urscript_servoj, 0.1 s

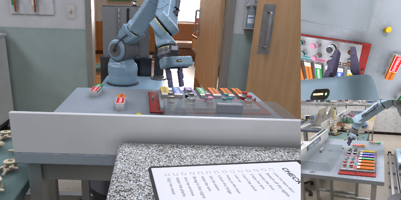R joints -57 37 -49 107 -112 -38 -38, 581 212 961, 39 16 -91, 36 -93 0, 27. Torso joints 488. Base. Camera 1495 142 1189, -95 0 -30, -1 100 3
servoj([-0.9864, 0.6503, -0.8568, 1.8632, -1.9480, -0.6707, -0.6620])
rq_move(159)
set_torso([0.488])
set_base([0.000, 0.000, 0.0000])

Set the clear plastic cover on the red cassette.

servoj([-1.0022, 0.7369, -0.9213, 1.6708, -2.0083, -0.8030, -0.3688])
